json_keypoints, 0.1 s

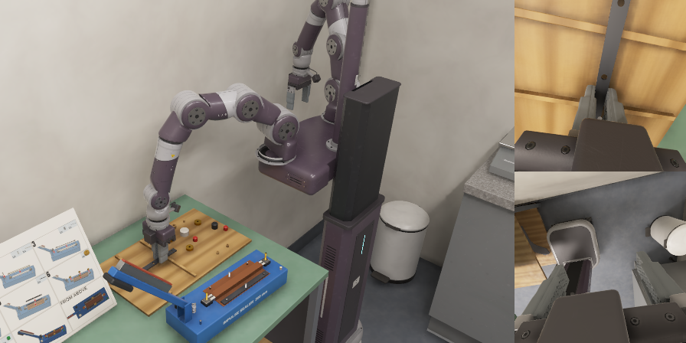R 304 -278 252, 0 0 -100, 0 -100 0, 94. L 201 563 31, 0 0 -100, 100 1 0, 16. Base. Camera -810 1409 1127, 52 -68 -51, -77 -63 5
{"right": {"points": [304.1, -278.4, 372.4, 303.9, -221.4, 252.4, 303.9, -335.4, 252.4]}, "left": {"points": [201.4, 563.4, 151.1, 219.0, 563.0, 31.0, 183.5, 562.8, 31.1]}, "base": [0.0, 0.0, 0.000]}

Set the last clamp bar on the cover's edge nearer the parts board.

{"right": {"points": [304.0, -278.2, 372.5, 303.9, -221.1, 252.5, 303.9, -335.1, 252.5]}, "left": {"points": [190.9, 559.6, 168.7, 207.0, 558.9, 48.7, 174.3, 558.7, 48.7]}, "base": [0.1, 0.0, 0.000]}
